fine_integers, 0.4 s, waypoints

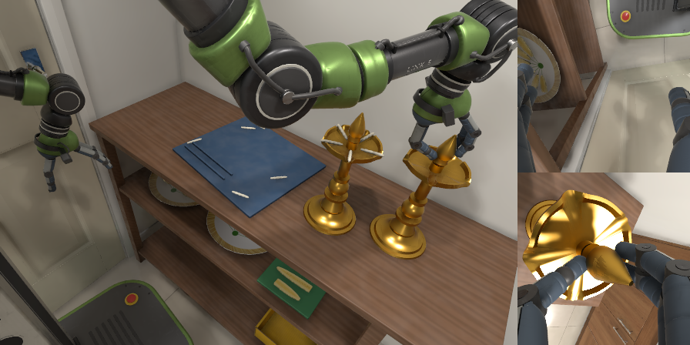R 664 -474 1098, 38 -32 -87, 58 -65 49, 26, tips 0 -24 145, 12 19 146, -12 20 147. L 159 206 842, 17 -3 -98, -97 17 -17, 126, tips 0 75 145, 12 -74 147, -12 -74 147. Base. Camera 31 -569 1466, 55 51 -67, 72 -69 7
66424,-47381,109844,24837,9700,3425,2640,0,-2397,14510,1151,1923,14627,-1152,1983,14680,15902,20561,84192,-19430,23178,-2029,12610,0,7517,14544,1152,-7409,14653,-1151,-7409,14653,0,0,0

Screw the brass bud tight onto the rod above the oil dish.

66532,-47390,109874,27132,-4252,1621,1156,0,-1383,14202,1151,1250,14374,-1152,1083,14380,15910,20554,84188,-19434,23181,-2041,12610,0,7519,14542,1151,-7410,14652,-1152,-7410,14652,2,-2,0
